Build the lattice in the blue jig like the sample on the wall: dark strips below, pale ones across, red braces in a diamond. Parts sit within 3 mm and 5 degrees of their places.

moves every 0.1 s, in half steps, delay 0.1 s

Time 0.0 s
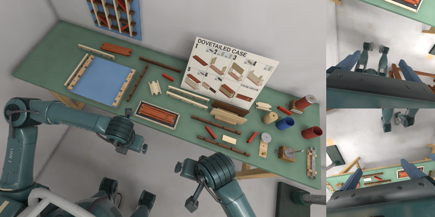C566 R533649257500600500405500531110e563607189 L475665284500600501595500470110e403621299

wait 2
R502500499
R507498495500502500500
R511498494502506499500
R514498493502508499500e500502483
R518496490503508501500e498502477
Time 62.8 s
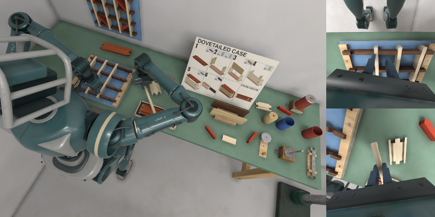C566 R482706376500600500596500529011e533652317 L417708368500600501417500555028e355639407

R406502565501554502500
R411502572503554501500
R417504570502554499500
R430508561500546500500
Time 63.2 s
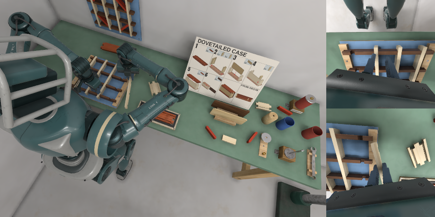C566 R462707390500600500599500489011e521651340 L417708368500600501417500555028e355639407

R445514549500536500500
R470518528503524501500
R489520510503512501500
R498514501500504500500
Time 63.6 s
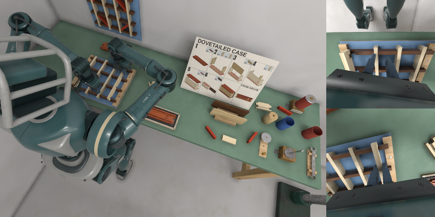C566 R452710399500600501594500466011e510652351 L417708368500600501417500555028e355639407

hold
hold
R502498499
hold
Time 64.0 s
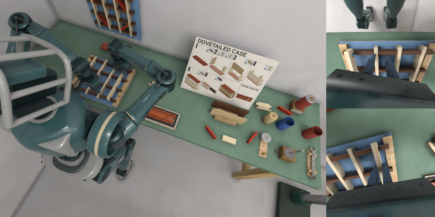C566 R452711399501600501594500465011e510653352 L417708368500600501417500555028e355639407

hold
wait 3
R502500499
R502500499502500499500
R500504500
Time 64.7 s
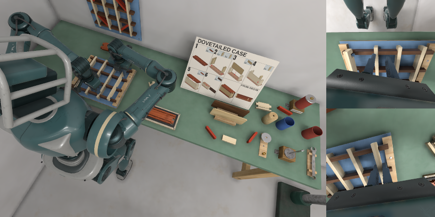C566 R452711399501600501594500465011e510653351 L417708368500600501417500555028e355639407

R500508500
R500510500
R500510500
R500512500
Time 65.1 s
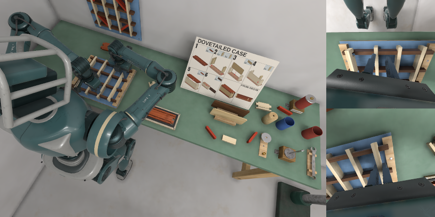C566 R452713399501600501594500465011e510654351 L417708368500600501417500555028e355639407

R500512500
R500512500
R500512500
R500512500
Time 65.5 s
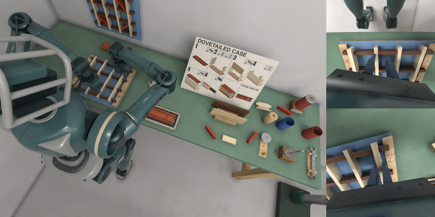C566 R452716399501600502594500465011e510655351 L417708368500600501417500555028e355639407

R500510500
R500512500
R500512500e500500500
R500510500e500498500
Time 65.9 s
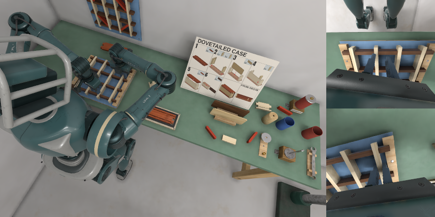C566 R452718399501600501594500465011e510656352 L417708368500600501417500555028e355639407

hold
hold
R500502500500500500510
R500500500500500500507
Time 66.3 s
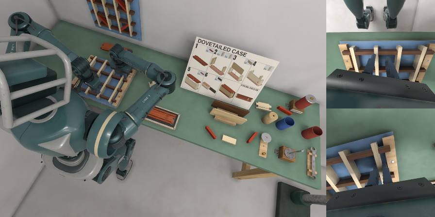C566 R452719399501600501594500465011e510656352 L417708368500600501417500555028e355639407

R502496499
R502494499
R502488499
R502464499500498500500
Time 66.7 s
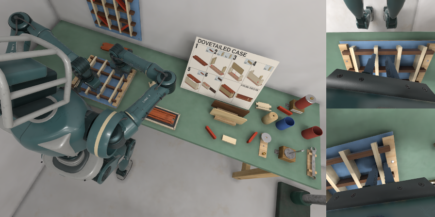C566 R452718399501600501594500465018e510656351 L417708368500600501417500555028e355639407

R502440499500492500500
R503428501501472497500
R507428502503454497510
R517430505503446497500
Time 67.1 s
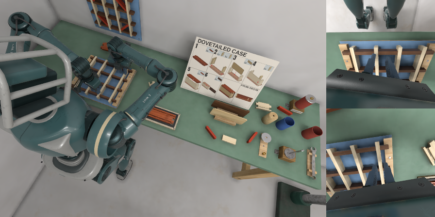C566 R453705399501600503598499479018e510651351 L417708368500600501417500555028e355639407

R525434506501446497500
R538440510501446496500
R549450512502444495500 L503500501
R558464515502444495500 L520500508
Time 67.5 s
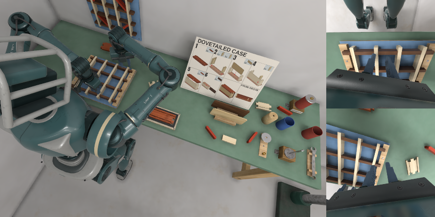C566 R459692401502600505598497520028e512644348 L417708368500600501417500555028e355639407

R565474517502444495500 L541498515
R570488518502446495500 L564498526
R572496519502446495500 L582498534e561498491
R572500519501444496500 L594498539
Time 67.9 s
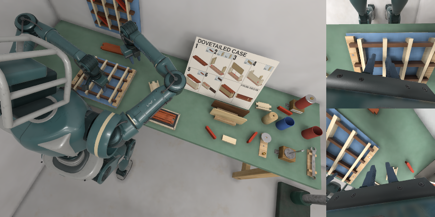C566 R474687404503600508582492557028e517643343 L428708373500600501417500555028e361639407

R570500518502446493500 L597496540
R564500518502450493500 L592498537
R554500515502458495500 L577500532
R540498511501468496500 L557504522
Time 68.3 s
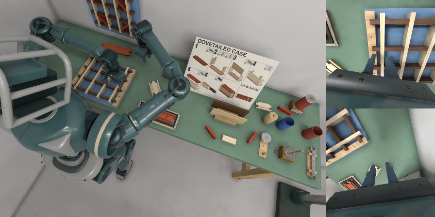C566 R490687408504599511551489586028e522645337 L450707382500600500417500555028e379641403

R525498506501480496500 L537504514
R511500502501490497500 L516504509
L503502503
hold
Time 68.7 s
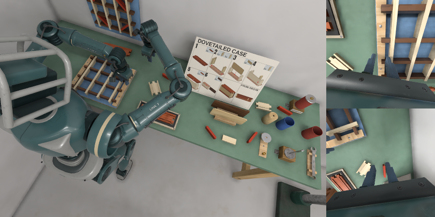C566 R494687409505599512542488590028e523646336 L455708384500600501417500555028e383642402

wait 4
R498500501
hold
hold
hold
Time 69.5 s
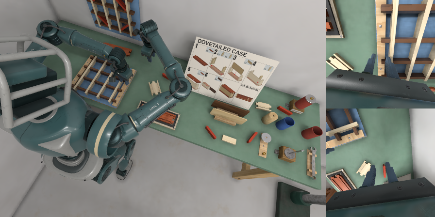C566 R493687409505599512542487590028e523646337 L455708384500600501417500555028e383642402

hold
B500498500
B500496499
L502500499 B500493499
B501491498
B501490498
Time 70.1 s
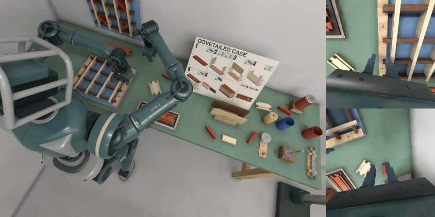C566 R495687408505599512542487590028e524646336 L456708383500600501417500555028e384642401

B501488498
B501486498
B502484497
B502482497
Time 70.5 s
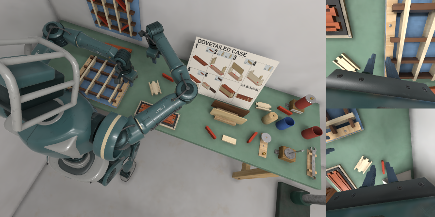C566 R501687406505599512543487590028e530646334 L462708381500600501417500556028e390642400

B502480497
B502478496
B502476495
B502475496
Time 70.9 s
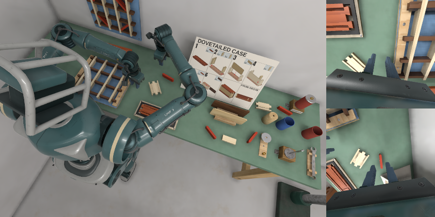C566 R510687403505599512544487589028e538646330 L471708379500600501418500557028e400642398

B502473496
B502472495
B502470494
B503469494
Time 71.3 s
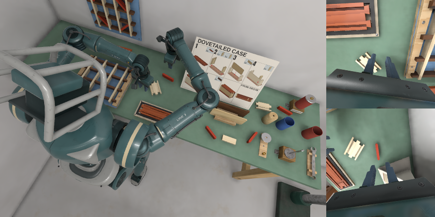C566 R525687398505599511545487588028e553646323 L485708374500600501419500558028e416642394

B503467495
B503466495
B503465494
R500500500 B503464493
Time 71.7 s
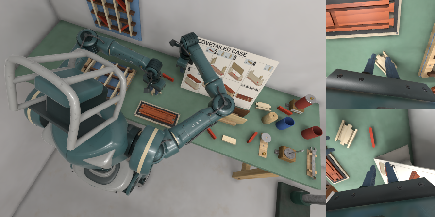C566 R538687393505599511546487588028e564646319 L499708369500600501420500559028e428642391

B503464493
B503463494
B503462494
B503461493
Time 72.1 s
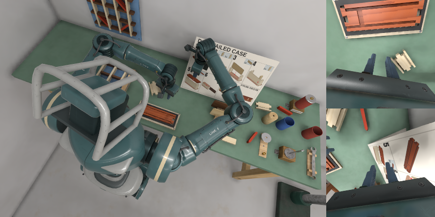C566 R556687386506599511548487587028e580646311 L515708363500600501421500561028e445642386

B503460493
B503460493
B503460493
B504460493
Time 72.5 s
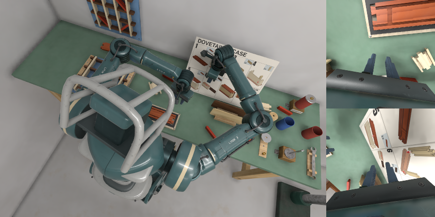C566 R574687377506599511550487586028e597646302 L533708356500600501422500563028e464642380

B504460493
B503460493
B503460493
B503460493
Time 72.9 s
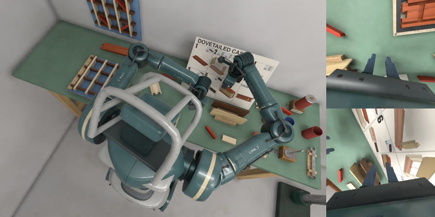C566 R593687369506599511552488585028e614646293 L552708348500600501423500564028e482642374

B503460493
B503461493
B504462493
B504463494
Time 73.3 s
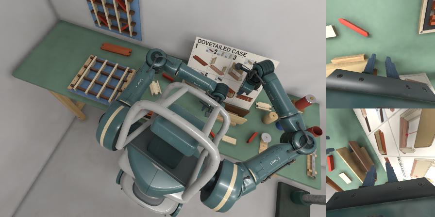C566 R611687360506599511554487584028e631646284 L570708340500600501425500566028e501642367

B503463494
B503464494
B503464494
B503466494
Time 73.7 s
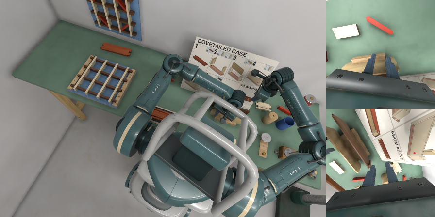C566 R628687351506599511555487582028e646646275 L586708332500600501426500567028e518642361

B502467494
B502469494
B502470495
B503471495
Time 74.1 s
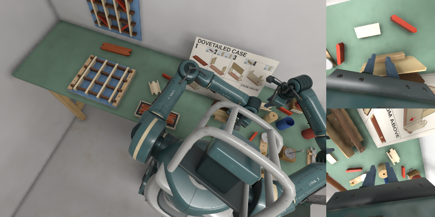C566 R643687343507599511557487581028e660646267 L601708325500600501427500569028e533642355

B503473495
B502474495
B502476496
B502478496
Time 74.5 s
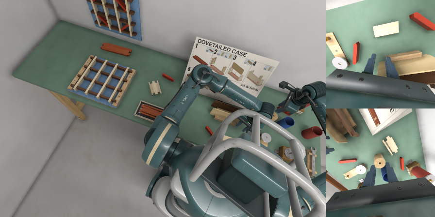C566 R656687337507599510558487581028e671646260 L613708319500600501428500570028e545642350

B502480497
B501481497
B501483497
B501485497
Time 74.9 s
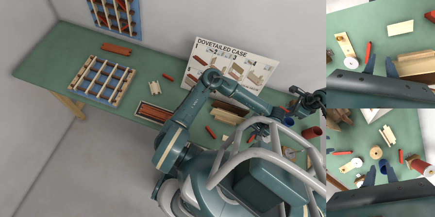C566 R665687331507599510559487580028e679646254 L622708314500600501429500571028e555642346

B502487498
B501489498
B501492498
B500494499
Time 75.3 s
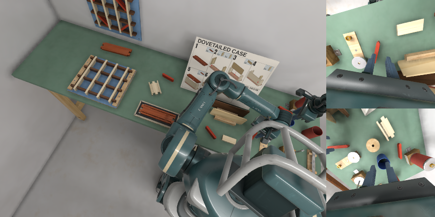C566 R671687328507599510559487580028e685646251 L628708311500600501430500571028e561642343

B500495500
hold
hold
hold
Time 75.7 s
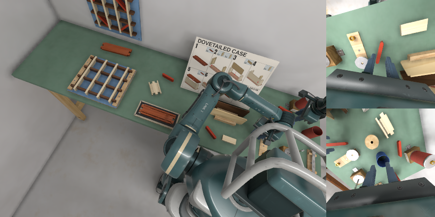C566 R673687327507599510559487579028e686646249 L630708309500600501430500571028e563642342

R510508516 L502518499
R525516534 L504538499
R538530554 L504550499
R545542567 L504550499
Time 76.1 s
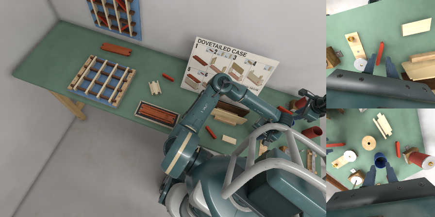C566 R675688330507599510559488579028e685646252 L630712309500600501430500571028e563645342

R546556571 L502536499
R546568564500500500500 L502520499500500500472
R534574549 L500510500
R523574534 L500504500
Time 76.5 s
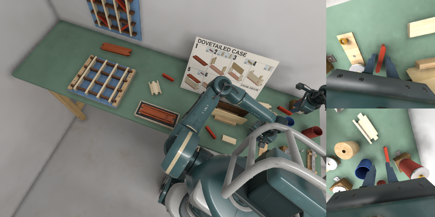C566 R686702346507599509559488580028e677653267 L630720309500600501430500571021e565649342

R512558517 L500502500
R506540506
R503520501
L500498500
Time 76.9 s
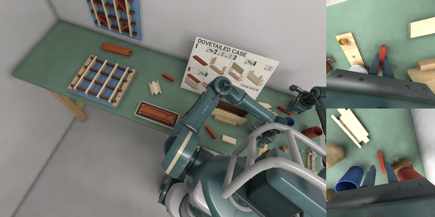C566 R688713349507599510559488580028e675658269 L630721309500600501430500571011e565649342

L500490500
L500476500
L498452501
L491428503500502500500
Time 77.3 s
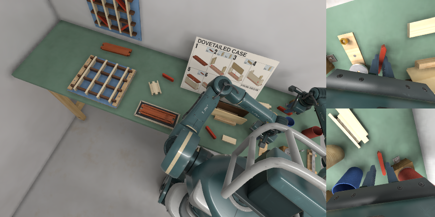C566 R688714349507599510559488580028e675658269 L630718309500600501430500571011e565648342

L462418513500504500500
L430420523500506500500
L403444530500506500500
L387470534501506502500
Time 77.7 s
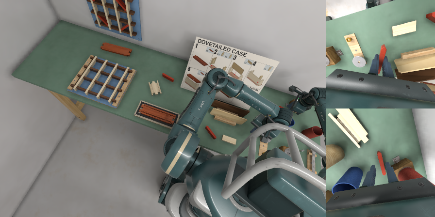C566 R688714349507599510559488580028e675658269 L622702312501600501432500573011e555639346

L379488537499506503500
L378496539499506503500
L377502542
L379502541501504502500e365508508
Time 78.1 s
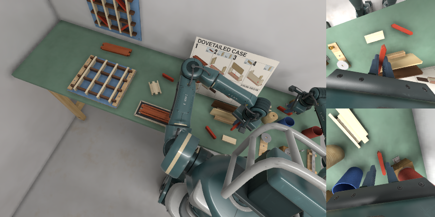C566 R688714349507599510559488580028e675658269 L597697320501600501435500576011e530637354

L379502543501506502500e360514495
L380502545500508500500e355520479
L381502548498506501500
L382502550499506503500
